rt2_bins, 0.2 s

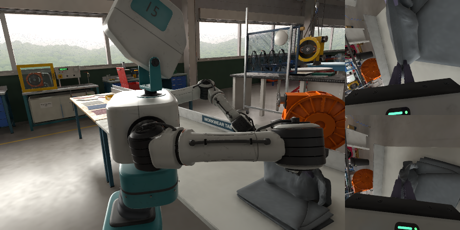R 647 -64 967, 63 29 -72, -65 -30 -70, 8. L 571 103 966, 64 29 -72, -65 -29 -70, 9. Base. Camera 45 -732 1417, 12 96 -25, 99 -14 -5

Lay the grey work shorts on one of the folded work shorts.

0 126 127 127 128 128 128 244 126 127 127 128 128 128 246 128 128 128
